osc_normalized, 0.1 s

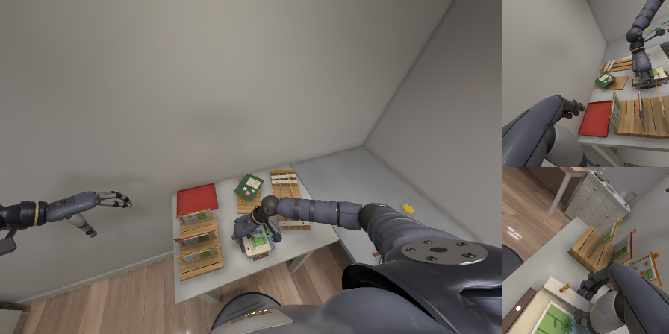R 377 -80 47, 3 0 -100, -2 100 0, 18, tips 14 30 124, 24 63 126, 6 63 125, -10 42 59, -22 41 54. L 484 314 281, 0 -24 -97, -51 84 -21, 96, tips 15 12 123, 21 -106 124, 4 -106 125, -13 -107 122, -28 -104 102. Base. Camera 126 -25 770, 64 -21 -74, -31 -95 0

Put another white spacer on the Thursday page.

[0.000, 0.000, 0.000, 0.000, 0.000, 0.000, 0.58, 0.000, -0.014, 0.001, 0.001, 0.010, 0.000, 0.000, 0.010, 0.000, 0.000, 0.000, 0.000, 0.000, 0.000, 0.000, 0.000, 0.000, 0.000, 0.000, 0.000, 0.000, -1.00, 0.000, 0.000, 0.000, 0.000, 0.000, 0.000, 0.000, 0.000, 0.000, 0.000, 0.000, 0.000, 0.000, 0.000, 0.000, 0.000, 0.000, 0.000]
